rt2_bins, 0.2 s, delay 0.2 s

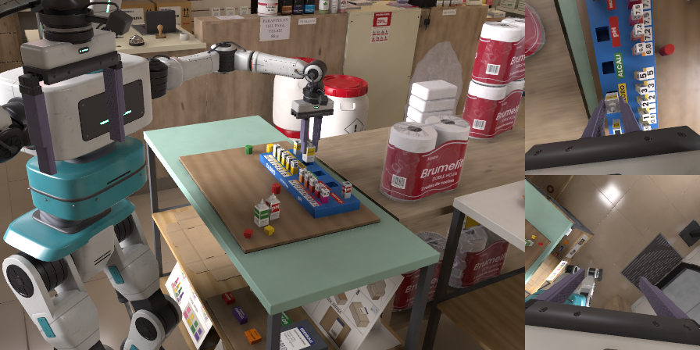R 411 -332 457, 0 0 -100, 0 -100 0, 128. L 380 616 92, 0 0 -100, -61 -79 1, 29. Base. Camera 986 -835 788, -42 79 -45, 87 49 3

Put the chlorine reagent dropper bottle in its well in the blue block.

0 128 128 128 128 128 128 0 128 128 127 128 128 128 215 128 128 128
